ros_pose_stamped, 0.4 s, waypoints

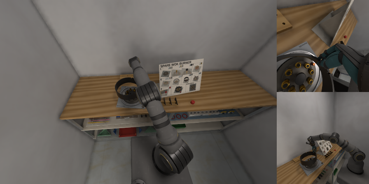R 563 99 147, -5 31 -95, 4 -95 -31, 0, tips 13 32 105, 20 44 106, 5 46 105. Base. Camera 18 154 693, 64 -5 -76, -7 -100 0
pose: {position: {x: 0.5632, y: 0.0989, z: 0.1472}, orientation: {x: -0.987, y: -0.023, z: 0.021, w: 0.159}}
gripper: {position: 0.0001}
thumb: {thumb_x: 0.0128, thumb_y: 0.0324, thumb_z: 0.1045}
index: {index_x: 0.0205, index_y: 0.0444, index_z: 0.1059}
middle: {middle_x: 0.0050, middle_y: 0.0457, middle_z: 0.1048}
base: {forward: 0.0000, left: 0.0000, turn_left: 0.000}

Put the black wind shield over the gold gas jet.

pose: {position: {x: 0.5132, y: 0.0835, z: 0.1480}, orientation: {x: -0.958, y: 0.236, z: -0.015, w: 0.164}}
gripper: {position: 0.0000}
thumb: {thumb_x: 0.0203, thumb_y: 0.0763, thumb_z: 0.0720}
index: {index_x: 0.0134, index_y: 0.0210, index_z: 0.0928}
middle: {middle_x: 0.0034, middle_y: 0.0238, middle_z: 0.0891}
base: {forward: 0.0000, left: 0.0002, turn_left: 0.000}
